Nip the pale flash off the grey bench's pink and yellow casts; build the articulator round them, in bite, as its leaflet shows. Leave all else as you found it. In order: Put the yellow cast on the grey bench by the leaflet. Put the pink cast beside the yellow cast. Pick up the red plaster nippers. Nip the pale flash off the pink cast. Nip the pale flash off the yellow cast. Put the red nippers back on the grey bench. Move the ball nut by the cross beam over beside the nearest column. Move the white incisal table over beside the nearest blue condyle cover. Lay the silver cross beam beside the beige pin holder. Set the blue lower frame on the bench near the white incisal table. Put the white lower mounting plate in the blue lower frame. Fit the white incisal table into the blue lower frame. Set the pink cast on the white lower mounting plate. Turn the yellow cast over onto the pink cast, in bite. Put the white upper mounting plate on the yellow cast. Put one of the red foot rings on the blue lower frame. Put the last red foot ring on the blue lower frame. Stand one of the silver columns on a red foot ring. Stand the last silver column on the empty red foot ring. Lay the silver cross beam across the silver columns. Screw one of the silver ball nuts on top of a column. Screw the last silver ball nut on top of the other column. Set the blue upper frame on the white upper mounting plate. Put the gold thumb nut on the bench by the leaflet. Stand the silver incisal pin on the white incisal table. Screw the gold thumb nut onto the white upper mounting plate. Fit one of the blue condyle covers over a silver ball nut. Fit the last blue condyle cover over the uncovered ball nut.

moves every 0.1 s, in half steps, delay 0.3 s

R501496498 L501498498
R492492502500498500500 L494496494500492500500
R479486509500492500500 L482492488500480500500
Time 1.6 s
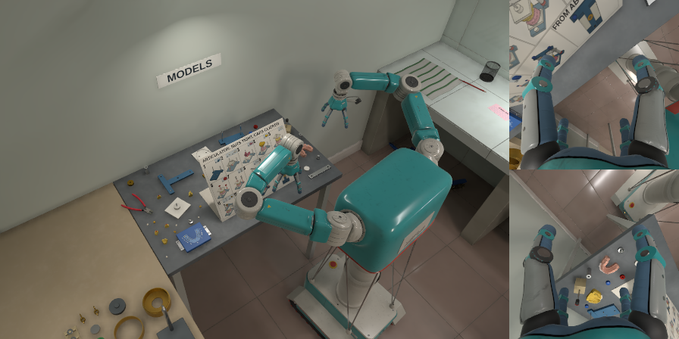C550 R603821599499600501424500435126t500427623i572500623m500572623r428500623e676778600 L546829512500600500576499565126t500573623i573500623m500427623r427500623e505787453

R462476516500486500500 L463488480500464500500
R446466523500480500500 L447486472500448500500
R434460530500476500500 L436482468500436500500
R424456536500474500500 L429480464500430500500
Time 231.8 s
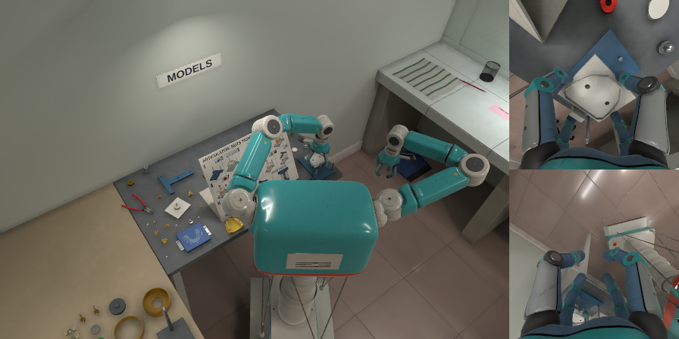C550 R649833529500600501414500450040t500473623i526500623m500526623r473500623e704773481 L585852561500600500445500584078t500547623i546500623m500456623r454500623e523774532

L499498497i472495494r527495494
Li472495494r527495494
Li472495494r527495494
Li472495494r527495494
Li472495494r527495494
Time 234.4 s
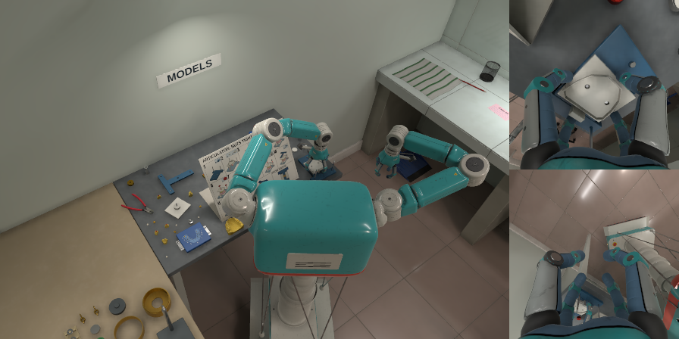C550 R649833529500600500414500450040t500473623i526500623m500526623r473500623e704773481 L585861560500600501447500585080t500548623i547500623m500455623r453500623e524779533

L499452497500504500500t500506500i508500500m500489500r491500500
L497436494500512500500m500492500r493500500
L493430487500524500500
L487434482500536500500
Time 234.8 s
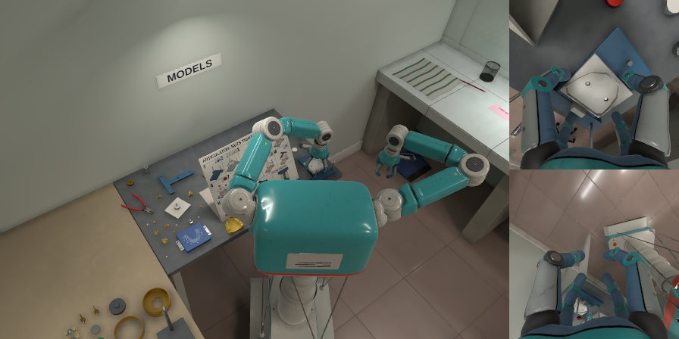C550 R649833529500600500414500450040t500473623i526500623m500526623r473500623e704773481 L585858560500600501447499585092t500554623i552500623m500449623r448500623e523777532

L480440473500542500500
L475446466499544502500
L469452461499546502500
L465460456500546500500
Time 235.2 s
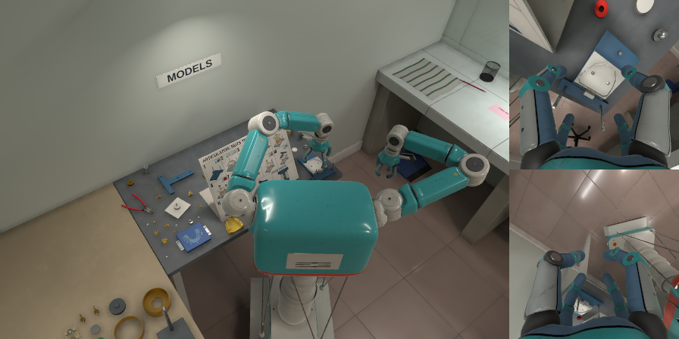C550 R649833529500600500414500450040t500473623i526500623m500526623r473500623e704773481 L583844557500600501466499594100t500556623i556500623m500443623r443500623e519769531

L466470454500542500500
L468480458499536502500
L473486465499530502500
L480490473498522499500
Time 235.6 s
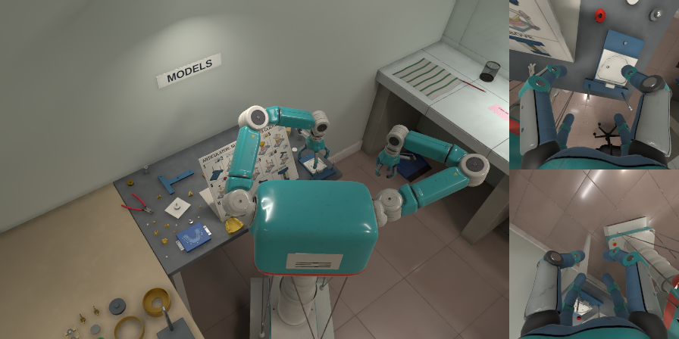C550 R649833529500600500414500450040t500473623i526500623m500526623r473500623e704773481 L576835549500600501499499600100t500557623i556500623m500443623r443500623e509761530

L487494482498514499500
L492498489499508502500
L497498494
L499496497500502500500
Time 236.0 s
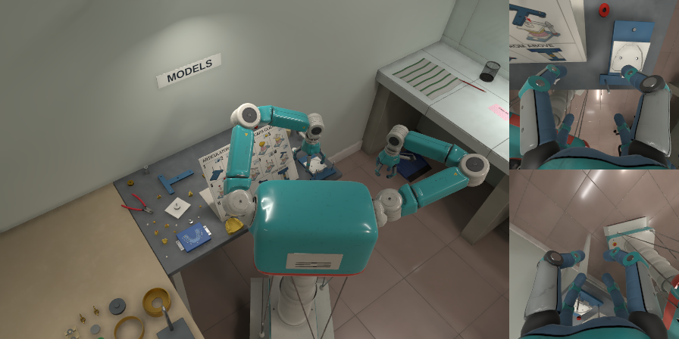C550 R649833529500600500414500450040t500473623i526500623m500526623r473500623e704773481 L571832542501600500520499598100t500557623i556500623m500443623r443500623e502758529

hold
hold
hold
B499500502
